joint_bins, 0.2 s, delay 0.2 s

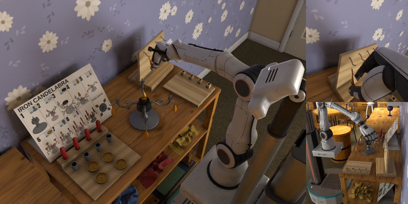R joints 17 -3 114 -33 25 56, 653 -181 216, 37 12 -92, 61 -78 14, 5, tips 22 48 177, 23 84 178, 10 64 89, -15 60 80, -31 59 72. Torso joints 381. Base. Camera -103 727 1154, 44 -53 -72, -76 -65 1

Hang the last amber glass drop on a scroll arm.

134 134 118 165 142 71 0 128 128 128 128 128 128 128 128 128 128 128 128 128 128 128 128 128 128 128
